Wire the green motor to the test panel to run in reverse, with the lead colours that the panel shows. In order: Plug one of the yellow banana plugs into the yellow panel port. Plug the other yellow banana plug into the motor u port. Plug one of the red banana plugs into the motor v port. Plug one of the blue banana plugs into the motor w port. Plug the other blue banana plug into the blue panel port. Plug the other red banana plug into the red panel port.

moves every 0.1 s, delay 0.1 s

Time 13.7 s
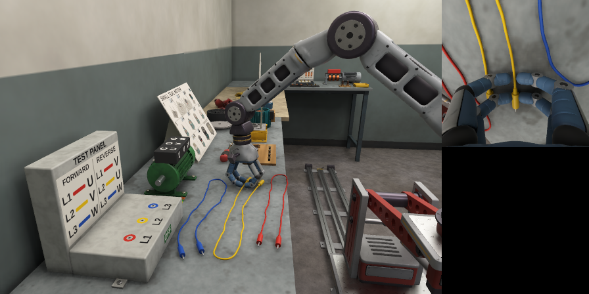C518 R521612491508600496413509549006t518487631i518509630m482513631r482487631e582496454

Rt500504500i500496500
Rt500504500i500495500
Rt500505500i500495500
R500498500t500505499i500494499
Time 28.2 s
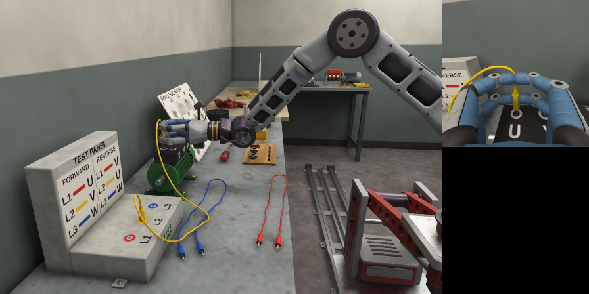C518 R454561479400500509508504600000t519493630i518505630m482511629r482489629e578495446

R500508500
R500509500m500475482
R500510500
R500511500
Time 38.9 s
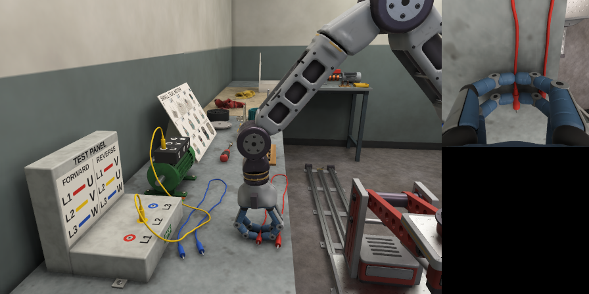C518 R524612419508600498596491474000t519493631i518506631m482511629r482490629e584482416

R496479505499504504500
R490472513497514506500
R485469521494525506500
R484473523490533505500
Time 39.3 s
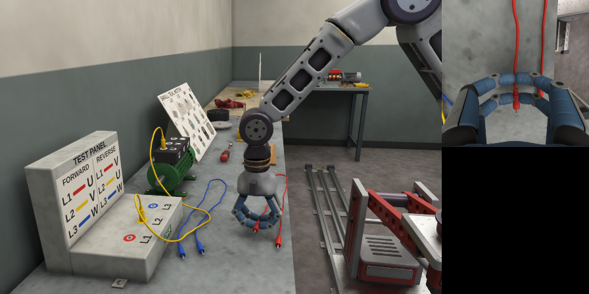C518 R522604422502600496594497465000t519493631i518506631m482511629r482490629e589478418

R485480521486537503500
R486485518484539501500
R487487516483539499500
R487489515483539498500
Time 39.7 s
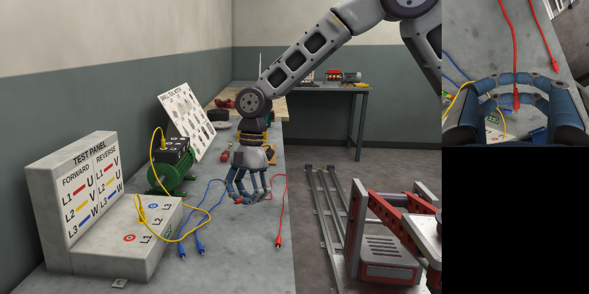C518 R514594431489597477558487419000t519493631i518506631m482511629r482490629e594476428

R485489515482538498500
R484488515481537498500
R484487515480537497500
R483486515479536497500
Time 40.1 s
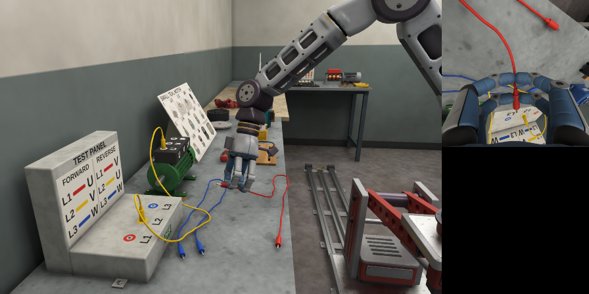C518 R508588437474588462506462408000t519493631i518506631m482511629r482490629e595477435

R482486515478535497500
R481486516477534497500
R480485517476534497500
R480485518475533497500
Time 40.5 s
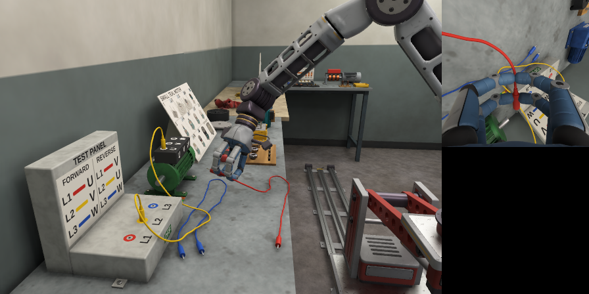C518 R500583443457577453465438430000t519493631i518506631m482511629r482490629e595478439

R480484518475531497500
R479484519474530497500
R479483520473530498500
R479483522472529498500
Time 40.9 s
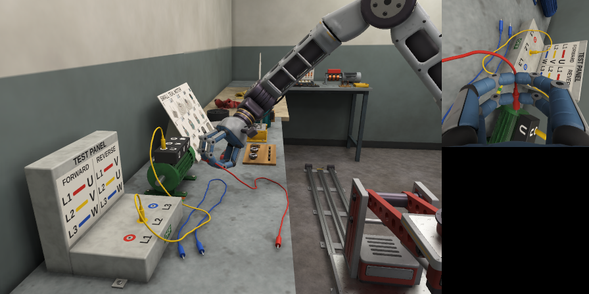C518 R491575451437561452440423480000t519493631i518506631m482511629r482490629e595480444

R479483522471527499500
R478484523469526500500
R479483525469525500500
R480483526468523501500
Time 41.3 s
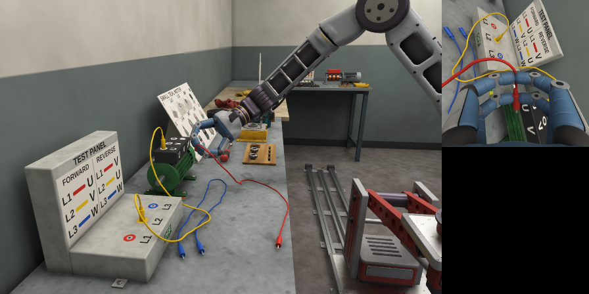C518 R481567461419542459442428539000t519493631i518506631m482511629r482490629e594482448

R480483526468522502500
R480484527467521503500
R480484528467520504500
R477485531468518506500
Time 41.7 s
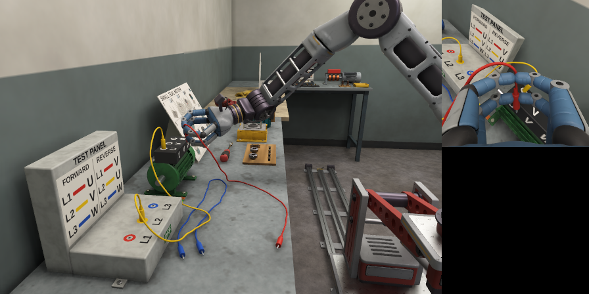C518 R472559472407523472464458583000t519493630i518506631m482511629r482490629e592485451

R475485533471516508500
R474492532478512508500t500518486
R475499527487507507500
R481506517494504504500
